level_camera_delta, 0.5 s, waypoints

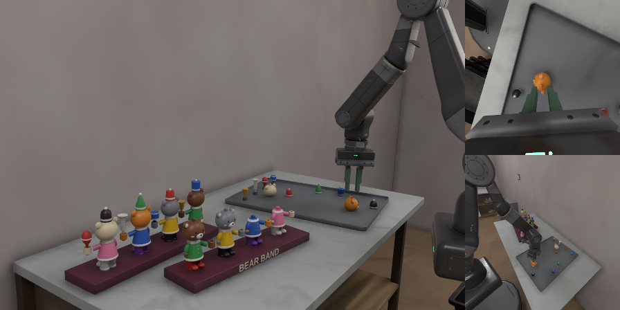R 383 377 1335, 0 100 0, -100 0 7, 20. Base. Camera 458, 0 21 98, 100 -2 0

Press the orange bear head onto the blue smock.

R501524500 B500500500
